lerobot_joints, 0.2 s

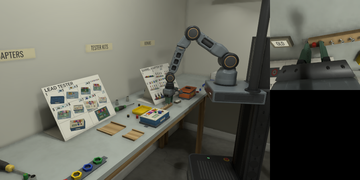R joints -1 48 115 0 17 28, 450 10 34, 0 0 -100, 46 89 0, 27. Torso joints 584. Base. Camera 479 1469 540, 15 -95 -28, -99 -16 -1
{"j1.pos": -1.4, "j2.pos": 47.6, "j3.pos": 115.0, "j4.pos": 0.2, "j5.pos": 17.5, "j6.pos": 28.4, "grip.pos": 29, "t1.pos": 584.4, "forward.pos": 0.0, "left.pos": 0.0, "turn_left.pos": 0.0}

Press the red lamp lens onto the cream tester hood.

{"j1.pos": -1.4, "j2.pos": 47.6, "j3.pos": 115.0, "j4.pos": 0.2, "j5.pos": 17.5, "j6.pos": 28.4, "grip.pos": 0, "t1.pos": 584.4, "forward.pos": 0.0, "left.pos": 0.0, "turn_left.pos": 0.0}
